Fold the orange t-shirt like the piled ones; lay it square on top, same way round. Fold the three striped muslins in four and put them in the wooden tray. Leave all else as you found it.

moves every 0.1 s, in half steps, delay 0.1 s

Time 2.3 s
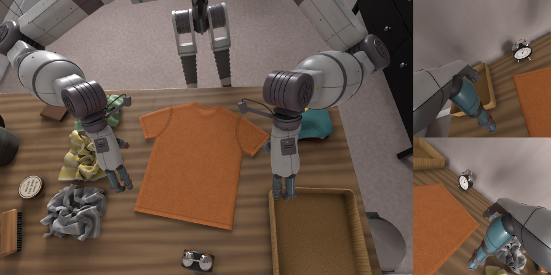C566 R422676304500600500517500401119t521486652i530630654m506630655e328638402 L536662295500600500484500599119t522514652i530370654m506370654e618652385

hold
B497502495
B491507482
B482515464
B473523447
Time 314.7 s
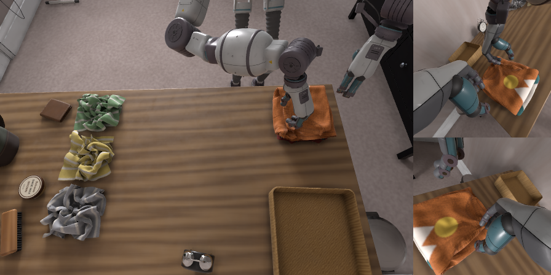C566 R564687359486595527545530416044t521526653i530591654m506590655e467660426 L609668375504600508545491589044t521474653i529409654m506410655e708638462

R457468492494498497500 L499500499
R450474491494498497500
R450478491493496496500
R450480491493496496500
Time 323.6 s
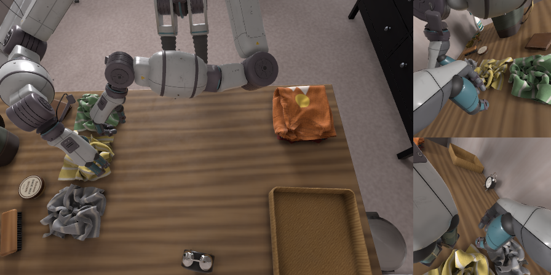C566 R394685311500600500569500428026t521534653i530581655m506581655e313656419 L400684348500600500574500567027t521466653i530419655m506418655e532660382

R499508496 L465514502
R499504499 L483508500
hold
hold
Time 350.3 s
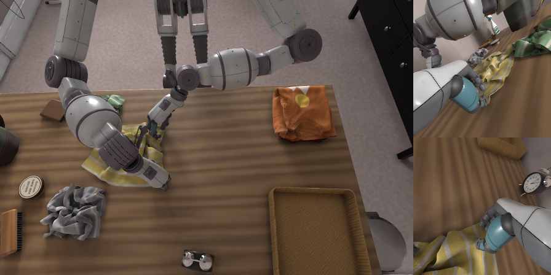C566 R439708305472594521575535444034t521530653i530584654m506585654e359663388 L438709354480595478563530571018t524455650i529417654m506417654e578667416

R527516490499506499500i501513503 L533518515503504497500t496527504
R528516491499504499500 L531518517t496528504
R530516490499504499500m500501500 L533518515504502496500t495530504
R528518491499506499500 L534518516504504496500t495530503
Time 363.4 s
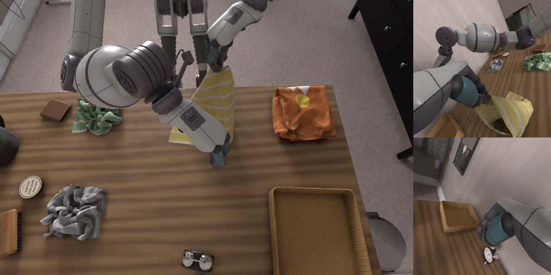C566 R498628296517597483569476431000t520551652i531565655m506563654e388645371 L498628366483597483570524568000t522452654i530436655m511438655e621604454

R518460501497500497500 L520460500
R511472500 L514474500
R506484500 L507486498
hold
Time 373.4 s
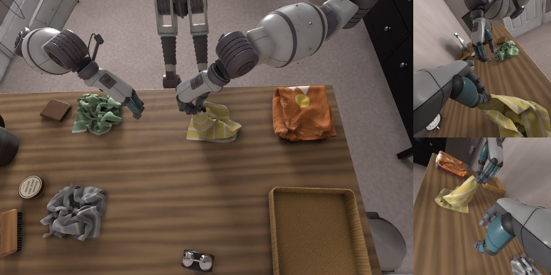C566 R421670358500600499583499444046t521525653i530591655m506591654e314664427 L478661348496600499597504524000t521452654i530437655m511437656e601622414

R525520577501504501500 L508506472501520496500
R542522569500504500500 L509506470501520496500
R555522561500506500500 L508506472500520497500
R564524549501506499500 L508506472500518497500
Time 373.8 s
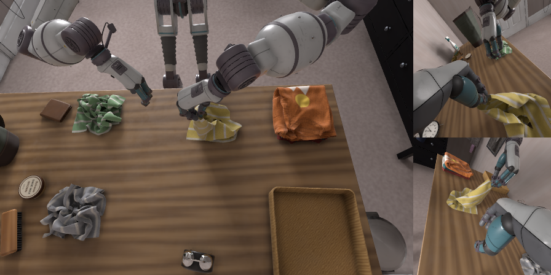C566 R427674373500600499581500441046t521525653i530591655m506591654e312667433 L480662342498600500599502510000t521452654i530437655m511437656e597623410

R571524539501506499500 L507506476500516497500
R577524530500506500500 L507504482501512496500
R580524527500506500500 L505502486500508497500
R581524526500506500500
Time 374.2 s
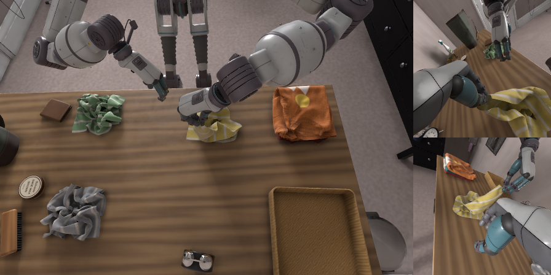C566 R439678380500600499578500438046t521525653i530591655m506591654e323676429 L481663338500600500600500501000t521452654i530437655m511437656e593624406

R580526524500506500500 L500500497
R580524521500506500500
R579526516500506500500
R581526506499506499500
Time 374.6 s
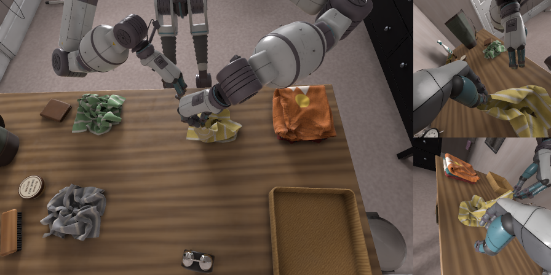C566 R457684385500600500575500434046t521525653i530591655m506591654e338686424 L481663337500600500600500499000t521452654i530437655m511437656e593624405

R582528499499506499500 L500500500500502500500
R582528493499508499500
R579530488499508499500
R578530480499508499500
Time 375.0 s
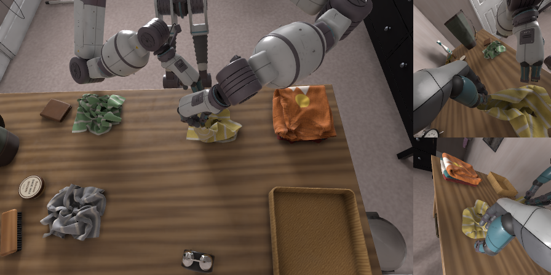C566 R474689385500600500572500430046t521525653i530591655m506591654e355693420 L481663337500600500600500499000t521452654i530437655m511437656e593624405

R576528476499506499500
R570526476499506499500
R563524478497506497500
R549520481497506497500e540504494
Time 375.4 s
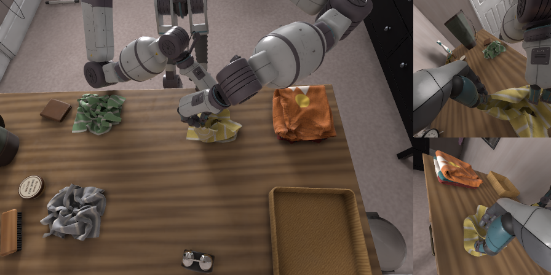C566 R488695380500600499568499427046t521525653i530591655m506591654e370697418 L481663337500600500600500499000t521452654i530437655m511437656e593624405

R535514487
R517506491 L500500500
hold
hold
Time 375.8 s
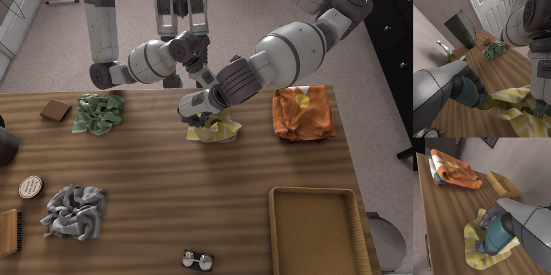C566 R495698378501600499567498425046t521525653i530591655m506591654e376697417 L481663337500600500600500499000t521452654i530437655m511437656e593624405

hold
hold
hold
R501500499500496500500i500498500m500499500
R503500497500492500500t500501500
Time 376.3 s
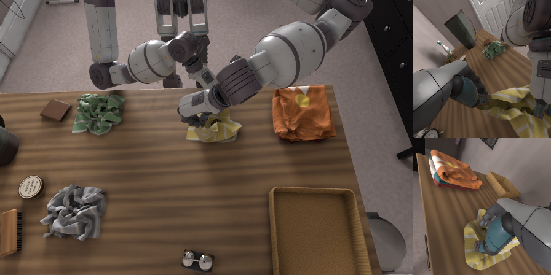C566 R495697378501600498567498426045t521525653i530591655m506591654e376697417 L481663337500600500600500499000t521452654i530437655m511437656e593624405

R504502493501486501500t501508499i500494499m500497499
R507502490501482501500t500501500i500500499m500499500
R508502489501478501500t500504500i500497500m500498500
R508504489500476500500t499497501i500503501m500500501
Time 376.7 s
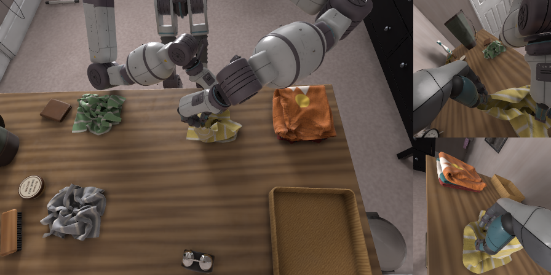C566 R496698376501600499574499433039t522529652i530587654m506589654e375696414 L481663337500600500600500499000t521452654i530437655m511437656e593624405

R510502487500474500500
R510502487501474499500
R510502487503474500500t500499500
R508504489501474501500
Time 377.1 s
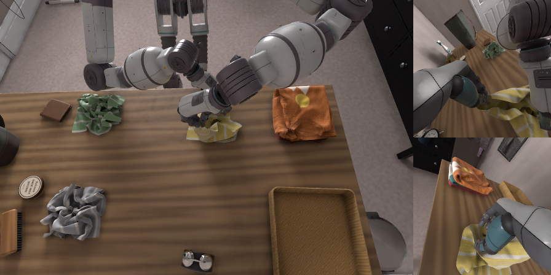C566 R498698374501600499585499447042t521527653i530589655m506589655e374692410 L481663337500600500600500499000t521452654i530437655m511437656e593624405

R507504487501474501500
R507510490501474499500
R503516491501476499500
R500522497501478499500
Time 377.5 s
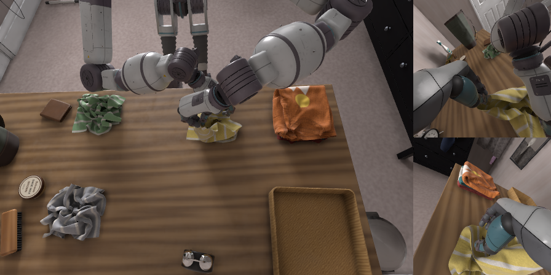C566 R499700372500600500593500464042t521527653i530589655m506589655e373689406 L481663337500600500600500499000t521452654i530437655m511437656e593624405

R497524500500480500500
R497522503499484499500
R499518501500490497500
R499512501501492499500
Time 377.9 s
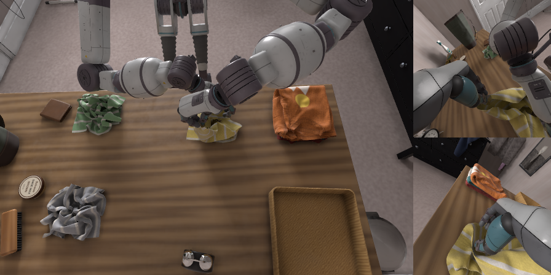C566 R499704372501600499597499476042t521527653i530589655m506589655e371688406 L481663337500600500600500499000t521452654i530437655m511437656e593624405

R499508499
hold
hold
hold
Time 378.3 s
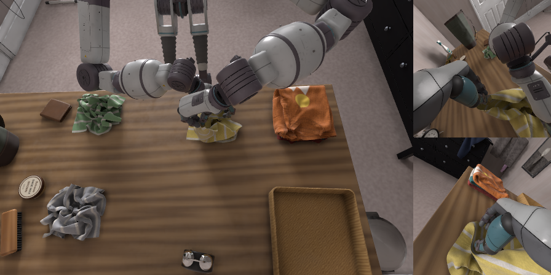C566 R499705372501600500598499478042t521527653i530589655m506589655e370688406 L481663337500600500600500499000t521452654i530437655m511437656e593624405

hold
R499502501
R500508500
R500518500
R500524500
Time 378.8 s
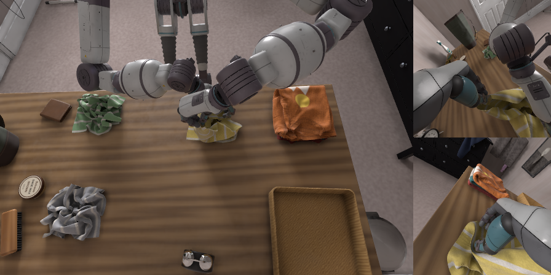C566 R499706372501600500598499478042t521527653i530589655m506589655e370688407 L481663337500600500600500499000t521452654i530437655m511437656e593624405

R499524501
R500520500
R501516501
R501512501
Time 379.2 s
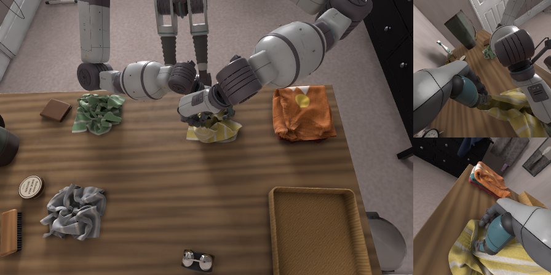C566 R499709372501600500598499478042t521527653i530589655m506589655e369689408 L481663338500600500600500499000t521452654i530437655m511437656e593624405

R500508500
hold
R500506500t502500501
hold
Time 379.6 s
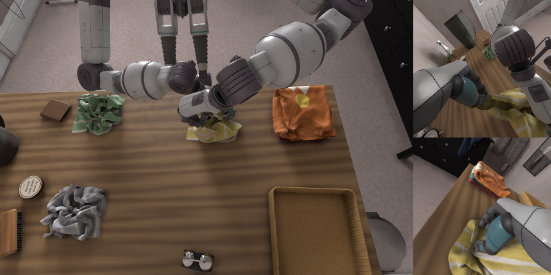C566 R499709372500600500598500478042t521526653i530589655m506589655e370689408 L481663337500600500600500499000t521452654i530437655m511437656e593624405

hold
Rt502501500
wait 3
R500506500500500500500t502501500
R500506500500500503500t503501500
R500508500500500503500
Rt502500500
hold
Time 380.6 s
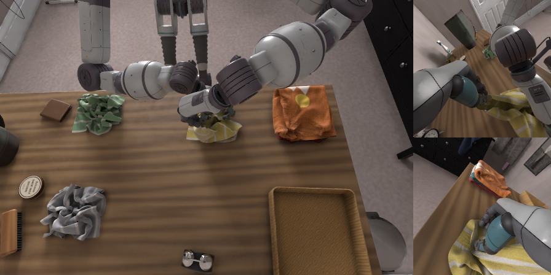C566 R499709372498600500598502478042t522527653i530589655m506589655e370689407 L481663337500600500600500499000t521452654i530437655m511437656e593624405

R500506500500500500500
hold
hold
Ri500498500
R499508501t500504500i500495500m500496500
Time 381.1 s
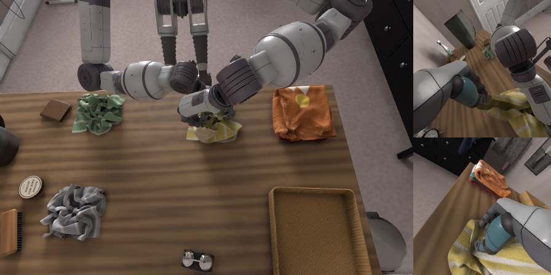C566 R499709372498600500598502479042t522527653i530589655m506589655e371688407 L481663337500600500600500499000t521452654i530437655m511437656e593624405

Rt500505500i500494500m500495500
Ri500494500m500495500
Rt500505500i500494500m500495500
Rt500505500i500494500m500495500
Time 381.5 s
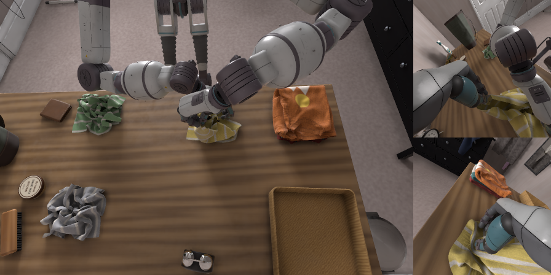C566 R499709372498600500598502478034t521529653i530583655m506584654e370688407 L481663337500600500600500499000t521452654i530437655m511437656e593624405

Rt500505500i500493500m500495500
Rt500506500i500493500m500495500
Rt500502500i500493500m500495500
Ri500493499m500495500
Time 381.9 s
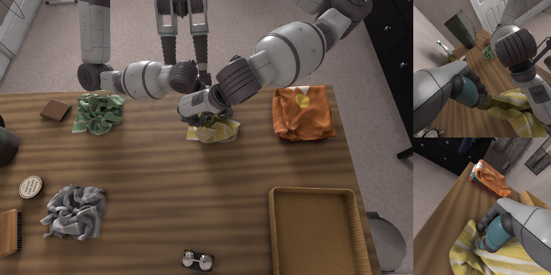C566 R499709372498600500598502478023t521532654i530574655m506577654e371688407 L481663337500600500600500499000t521452654i530437655m511437656e593624405

Ri500493499m500495500
Ri500494500m500495500
Ri500495500m500495500
Ri500494500m500495500
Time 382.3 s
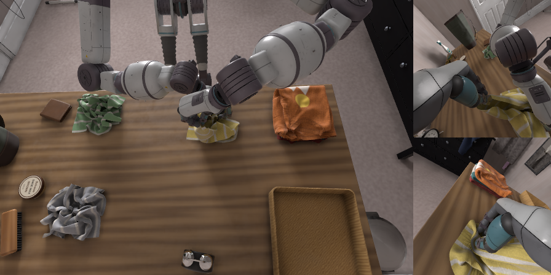C566 R499709372498600500598502478017t521532654i530566655m506571655e371688407 L481663337500600500600500499000t521452654i530437655m511437656e593624405

Ri500495499m500495500
Rm500495500
Rm500494500
Rt501505499i500501500m500499499
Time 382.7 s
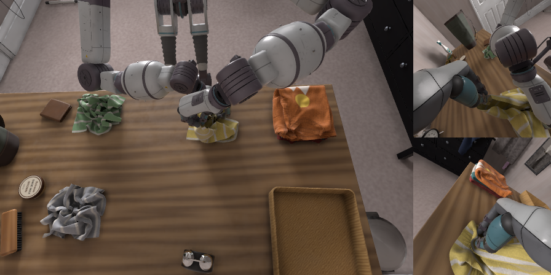C566 R499709372498600500598502478011t521532654i530561654m506565655e371688407 L481663337500600500600500499000t521452654i530437655m511437656e593624405

Rt502520495i499491496m500496497
Rt504533490i499482492m501492495
Rt505537486i499478489m501489494
R501506501m501492496
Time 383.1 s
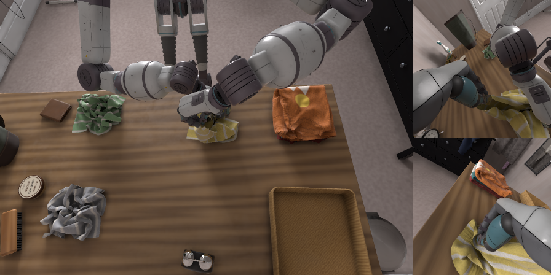C566 R499710372498600500598502478000t520542652i528559653m506558651e371688407 L481663337500600500600500499000t521452654i530437655m511437656e593624405

Rt505533487m500494497
R500508500m500493497
Rt505533487m501492497
Rt505533486i499477488m502492497
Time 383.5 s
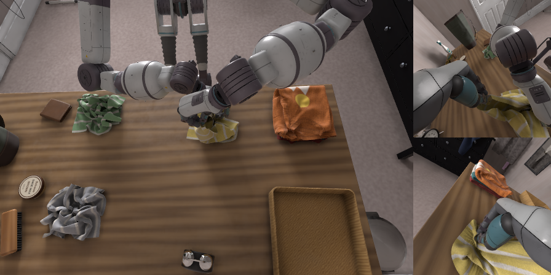C566 R499710372498600500598502478000t520544652i529559654m505557651e370689407 L481663337500600500600500499000t521452654i530437655m511437656e593624405

hold
Rm499491495
hold
hold
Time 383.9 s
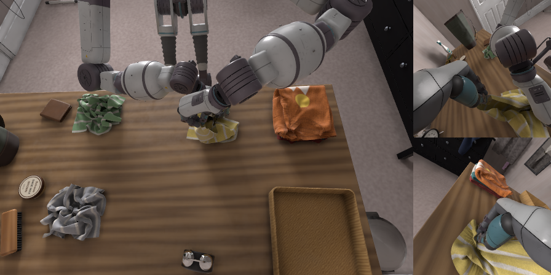C566 R499710372498600500598502478000t521544652i530559654m505556652e370689407 L481663337500600500600500499000t521452654i530437655m511437656e593624405

Rt505533486m502493496
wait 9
R501504501
R501500501
R501494499t505533486
R500488500
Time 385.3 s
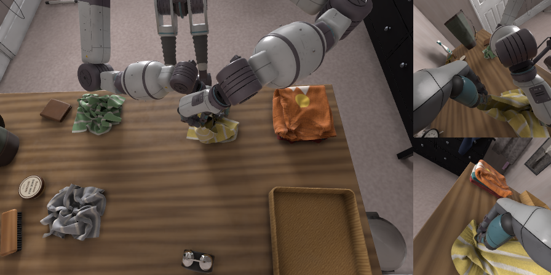C566 R499710372498600500598502478000t521545652i530559654m505556652e371689407 L481663337500600500600500499000t521452654i530437655m511437656e593624405

R500482500
R500478500
R500476500
R500476500
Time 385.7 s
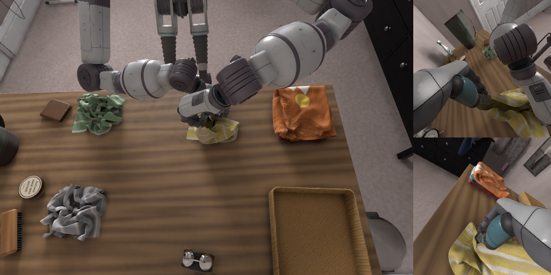C566 R499707372498600500598502478000t521545652i530559654m505556652e371688406 L481663337500600500600500499000t521452654i530437655m511437656e593624405

R500476500
R501476499
R500478500
R500482500
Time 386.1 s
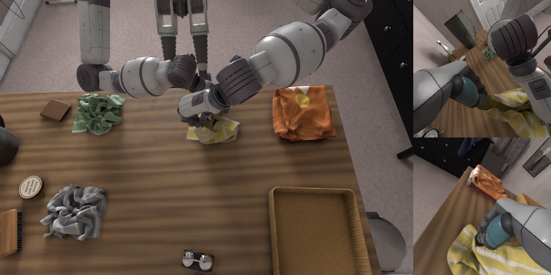C566 R499701372498600500598502478000t521545652i530559654m505556652e371686404 L481663337500600500600500499000t521452654i530437655m511437656e593624405

R500486500
R500490500
R500494500
hold
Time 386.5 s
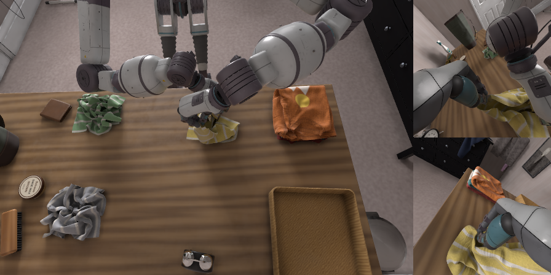C566 R499698372498600500598502478000t521545652i530559654m505556652e372685403 L481663337500600500600500499000t521452654i530437655m511437656e593624405

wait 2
R500490500500498500500 L501496496
R500480500500494500500 L504490490501504501500
R500466500501490499500 L508482483500506503500
R499458499501488499500 L511478477500508503500
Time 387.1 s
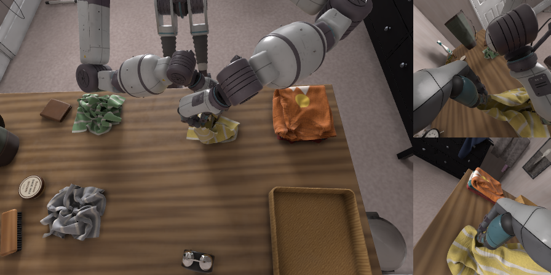C566 R499696372498600500598502480000t521545652i530559654m505556652e372684401 L482662337500600500600500498000t521452654i530437655m511437656e592624404

R497448497500486497500 L512474473500508503500e491486486
R499444496500486497500 L511472472500510503500
R499442496500484497500 L511470469500510503500
R499442499501484499500 L511472469500510503500
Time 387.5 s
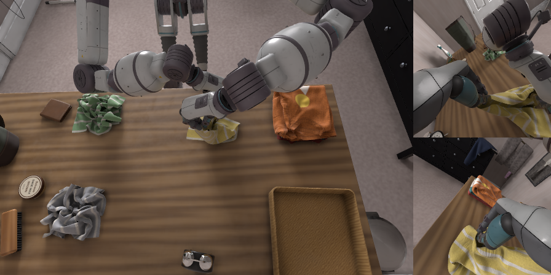C566 R498687372500600500599500489000t521545652i530559654m505556652e373680397 L484657332498600500600502492000t521452654i530437655m511437656e591622402

R497440497501484499500 L514470469500510503500
R499440499501484499500 L514470469500510503500
R500440497501484499500 L512470470500510503500
R500440497500482497500 L512470470501510501500
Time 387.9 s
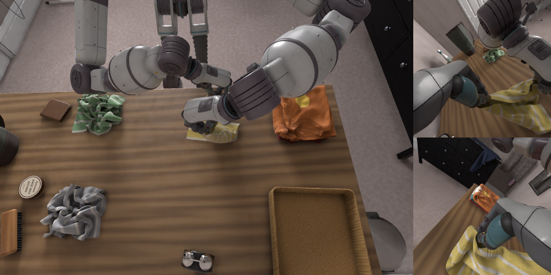C566 R498675371501600500600499500000t520545652i530559654m505556652e375674391 L486651325495600501599505485000t521452654i530437654m511437656e587621398

R500440497501482496500 L515470470500510503500
R500442497503482497500 L515468470500510503500
R500442494503484497500 L515468473500510503500e483482480
R503442494501482499500 L515468473501510501500e483480480
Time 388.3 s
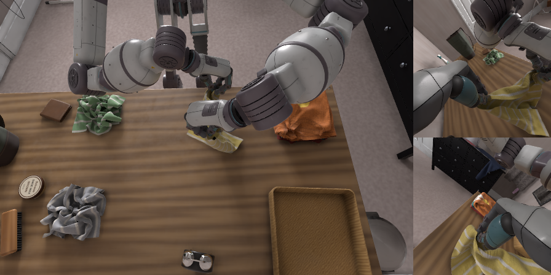C566 R498663371504600501599496513000t520545652i530559654m505556652e377668386 L489645319493600501597507478000t521452654i530437654m511437656e584619394

R501440496501482499500 L517470474501510501500e481480479
R504440496500480497500t506533486e508448466 L518470473500510503500
R503440494501482496500e497434463 L519468474500510503500
R503442494503482497500e501438467 L519466474500510503500
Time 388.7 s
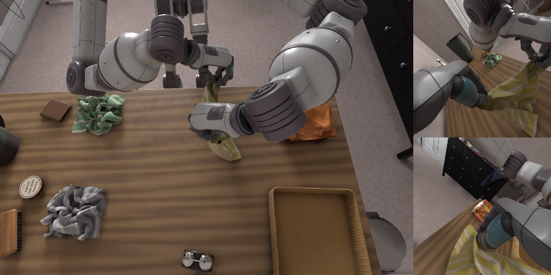C566 R499651370505600502597495525000t520546652i530559654m504557652e381660380 L492639314491600503595509472000t521452654i530437654m511437656e580616390

R503442494503482497500 L517468474501510501500
R504442493503480497500 L519468474501510501500
R504442493501480496500e514450474 L518468476503510503500
R504442496501482499500e504434470 L518468476500508503500
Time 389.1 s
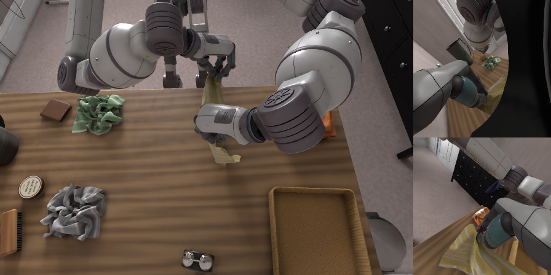C566 R499639369507600503592492537000t520546652i530559654m504557652e382650374 L496633309490599504593511465000t521452654i530437654m511437656e576612386

R503444494500484497500e505438474 L517470477500508503500
R503450497501484499500e514458483 L514472480500508503500
R501462496503486497500e511468489 L511478483501506501500
R501472496501490499500e503468489 L510486487500504500500
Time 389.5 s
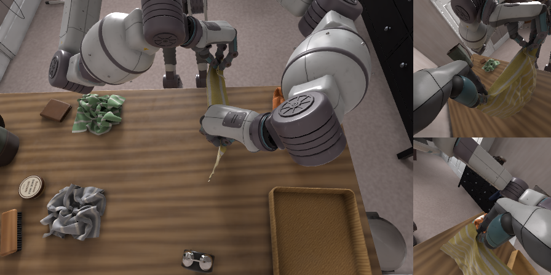C566 R500628368508600505587490548000t519546652i530559654m504557652e384639370 L499626305487599506591514460000t521452654i530437654m511437656e571609383

R501486496e498480493
Re500492497 L501498499
L500498500
hold
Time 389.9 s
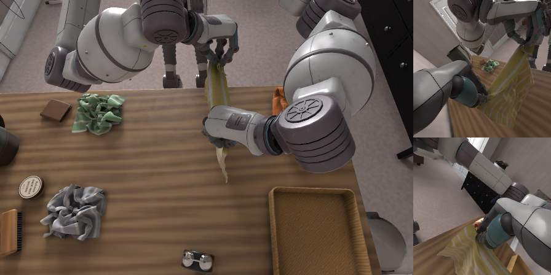C566 R500625368509599506585490552000t519546652i530559654m504557652e385634368 L500625303487599506590514458000t521452654i530437654m511437656e570608382

L500500500500502500500
R500500500
hold
hold
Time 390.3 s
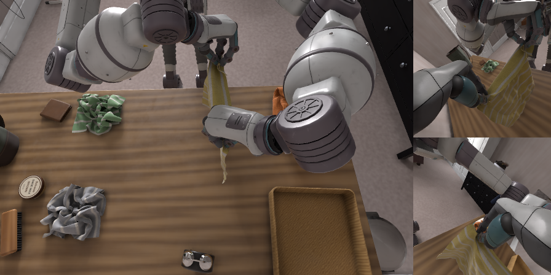C566 R500625368509599506585490552000t519546652i530559654m504557652e385634368 L500624303487599506589514458000t521452654i530437654m511437656e570607381

hold
hold
hold
hold
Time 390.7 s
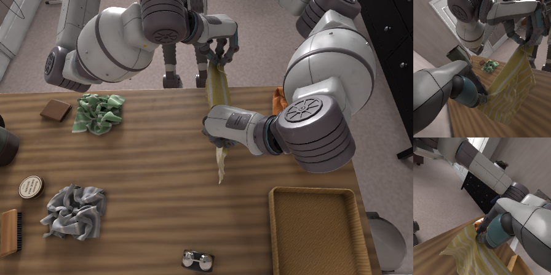C566 R500624368509599506585490552000t519546652i530559654m504557652e385634368 L500624303487599506589514458000t521452654i530437654m511437656e570607381

hold
hold
hold
hold
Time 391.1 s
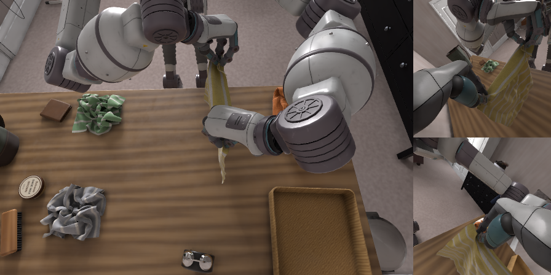C566 R500624368509599506585490552000t519546652i530559654m504557652e385634368 L500624303487599506589514458000t521452654i530437654m511437656e570607381

hold
hold
hold
hold
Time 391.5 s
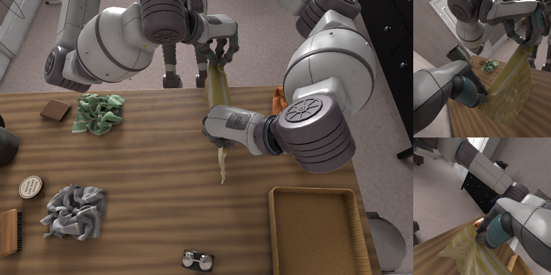C566 R500624368509599506585490552000t519546652i530559654m504557652e385634368 L500624303487599506589514458000t521452654i530437654m511437656e570607381

hold
hold
hold
hold
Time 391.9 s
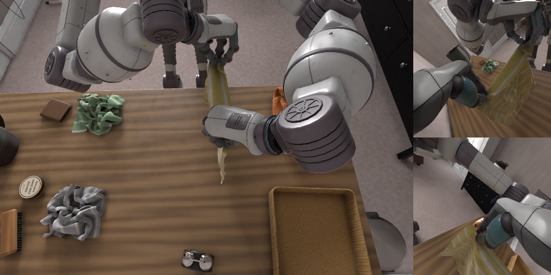C566 R500624368509599506585490552000t519546652i530559654m504557652e385634368 L500624303487599506589514458000t521452654i530437654m511437656e570607381

hold
hold
hold
hold
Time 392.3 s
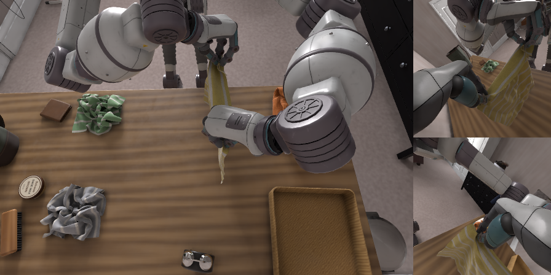C566 R500624368509599506585490552000t519546652i530559654m504557652e385634368 L500624303487599506589514458000t521452654i530437654m511437656e570607381

hold
hold
hold
R493504502 L493504499
